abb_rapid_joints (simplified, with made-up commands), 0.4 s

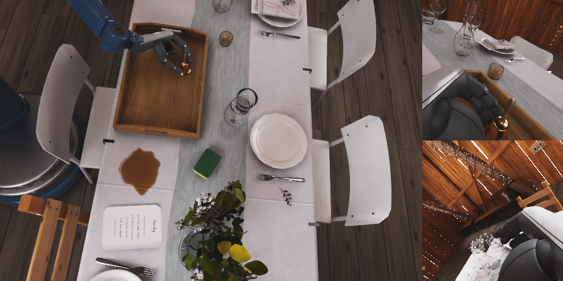R joints 10 15 -13 126 13 -48 90, 743 -88 402, 54 82 -17, 84 -55 1, 136, tips 21 -15 175, 30 148 177, 6 149 178, -18 150 173, -40 147 146. L joints -41 30 18 115 -27 -61 149, 406 716 43, 74 26 -63, 34 -94 0, 36, tips 23 -35 177, 34 -90 178, 9 -94 178, -15 -61 80, -31 -59 72. Torso joints 464. Camera 930 240 1101, -18 31 -93, 65 75 12
T_ROB_R: MoveAbsJ [9.6,14.8,-13.3,126.1,13.2,-48.0,89.9], v10, fine, tool0;
T_ROB_R: g_MoveTo 136.3;
T_ROB_R: Set_thumb [21.2,-15.5,175.3];
T_ROB_R: Set_index [29.9,148.4,177.0];
T_ROB_R: Set_middle [5.6,149.1,178.0];
T_ROB_R: Set_ring [-17.8,149.7,172.7];
T_ROB_R: Set_little [-39.9,147.0,145.9];
T_ROB_L: MoveAbsJ [-40.6,29.7,18.1,115.3,-26.5,-60.7,149.1], v10, fine, tool0;
T_ROB_L: g_MoveTo 35.6;
T_ROB_L: Set_thumb [22.6,-35.2,176.7];
T_ROB_L: Set_index [33.9,-90.4,177.9];
T_ROB_L: Set_middle [9.5,-93.9,177.6];
T_ROB_L: Set_ring [-14.6,-60.9,79.6];
T_ROB_L: Set_little [-31.3,-59.1,72.0];
Set_torso [463.7];

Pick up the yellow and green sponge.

T_ROB_L: g_MoveTo 54.2;
T_ROB_L: Set_thumb [21.4,-27.7,176.7];
T_ROB_L: Set_index [33.9,-103.4,177.9];
T_ROB_L: Set_middle [9.5,-103.9,177.6];
T_ROB_L: Set_ring [-14.3,-58.3,86.8];
T_ROB_L: Set_little [-30.4,-55.9,82.0];
